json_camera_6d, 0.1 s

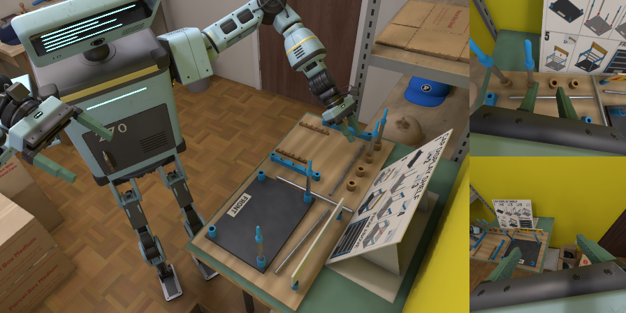R -276 -5 654, 83 54 15, -30 66 -69, 110. L 402 -71 1159, 55 83 8, -74 53 -42, 35. Base. Camera 937, -10 -71 -70
{"right": {"position": [-0.276, -0.005, 0.654], "rotation": [0.467, -0.531, -0.707, -0.302, 0.656, -0.692], "gripper": 0.110}, "left": {"position": [0.402, -0.071, 1.159], "rotation": [0.396, -0.171, -0.902, -0.737, 0.527, -0.423], "gripper": 0.035}, "base": [0.000, 0.000, 0.000]}

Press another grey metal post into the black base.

{"right": {"position": [-0.276, -0.004, 0.654], "rotation": [0.467, -0.530, -0.707, -0.302, 0.656, -0.692], "gripper": 0.110}, "left": {"position": [0.436, -0.081, 1.167], "rotation": [0.414, -0.177, -0.893, -0.713, 0.548, -0.439], "gripper": 0.035}, "base": [0.000, 0.000, 0.000]}
